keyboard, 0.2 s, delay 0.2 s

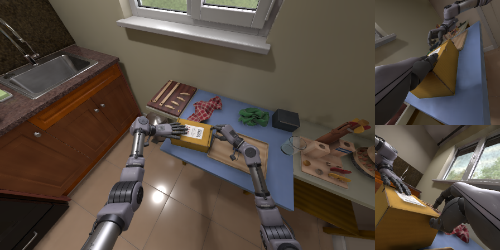R 155 621 402, -57 63 52, -35 -76 55, 14, tips 15 26 124, 22 67 125, 5 44 74, -11 40 66, -27 38 59. L -91 685 395, 36 93 10, -91 37 -19, 29, tips 56 -104 74, 30 -143 97, 5 -153 101, -20 -144 98, -44 -122 85. Base. Head -6 54. Camera 718, 0 81 59, 100 0 0

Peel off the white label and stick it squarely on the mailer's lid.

R> a3 f1 s7 e2 x1 L> d1 r3 w2 e2 x16 index 0 -1 -1 middle 0 1 1
